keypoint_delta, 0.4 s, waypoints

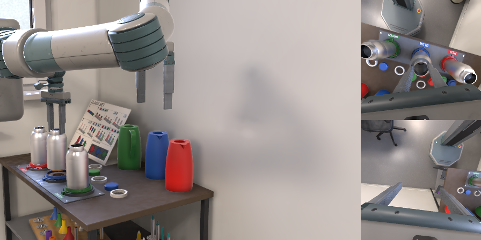R -71 180 1212, 0 100 0, -58 0 82, 128. L -520 404 1837, 0 100 0, -88 0 48, 50. Base. Camera 626, 0 19 98, 100 -2 0

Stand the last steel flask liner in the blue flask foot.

R500500500500500500500500500 L500508499509501495492501504 B500500500
